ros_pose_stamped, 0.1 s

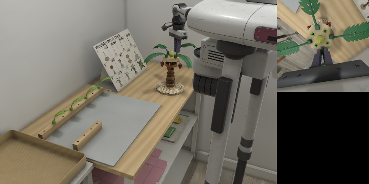R 668 -448 241, 0 1 -100, 93 -36 0, 11. Base. Camera -159 865 774, 57 -68 -46, -76 -64 -1
pose: {position: {x: 0.6675, y: -0.4485, z: 0.2406}, orientation: {x: -0.823, y: -0.568, z: -0.004, w: 0.002}}
gripper: {position: 0.0109}
base: {forward: 0.0000, left: 0.0000, turn_left: 0.000}

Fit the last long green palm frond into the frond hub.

pose: {position: {x: 0.6671, y: -0.4488, z: 0.2345}, orientation: {x: -0.823, y: -0.567, z: -0.004, w: 0.002}}
gripper: {position: 0.0000}
